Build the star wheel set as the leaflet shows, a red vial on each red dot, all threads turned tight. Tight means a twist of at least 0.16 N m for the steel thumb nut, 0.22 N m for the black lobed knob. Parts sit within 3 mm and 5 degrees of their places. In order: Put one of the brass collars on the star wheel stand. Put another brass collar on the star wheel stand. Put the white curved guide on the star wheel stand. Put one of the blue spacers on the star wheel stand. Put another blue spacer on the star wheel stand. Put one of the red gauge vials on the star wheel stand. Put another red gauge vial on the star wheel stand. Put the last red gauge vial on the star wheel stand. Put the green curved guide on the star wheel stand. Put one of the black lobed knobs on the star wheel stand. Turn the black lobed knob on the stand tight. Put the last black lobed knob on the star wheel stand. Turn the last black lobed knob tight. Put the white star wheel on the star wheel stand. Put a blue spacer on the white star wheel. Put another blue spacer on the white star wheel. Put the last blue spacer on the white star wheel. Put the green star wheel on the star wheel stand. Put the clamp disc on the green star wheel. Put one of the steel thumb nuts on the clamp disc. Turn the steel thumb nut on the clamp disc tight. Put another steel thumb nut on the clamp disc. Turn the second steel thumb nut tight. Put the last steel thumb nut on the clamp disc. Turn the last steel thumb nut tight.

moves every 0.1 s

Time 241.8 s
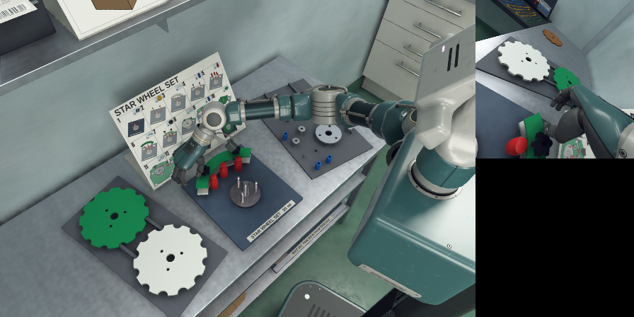C554 R463738402495600497424494435034t520526624i524575625m506575625r490541566l479539559e565681423

R502500518t491497500
R508500516t492494500
R513501512t495491501
R517501507t499489501
R518501500t502488502
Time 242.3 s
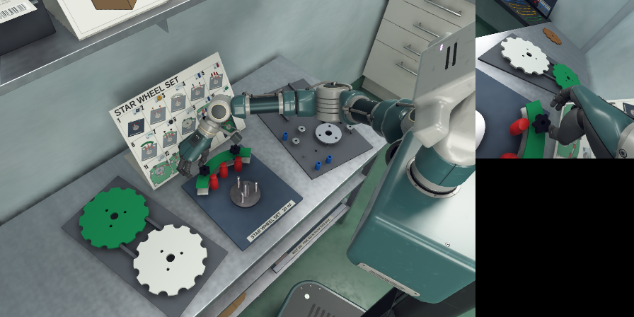C554 R468738409494600498425494435038t508522623i524575625m506575625r490541566l479539559e568680425

R517501494t505489502
R513500487t507493501
R507500483t508498501
R500500482t508502500
R494500483t507506500
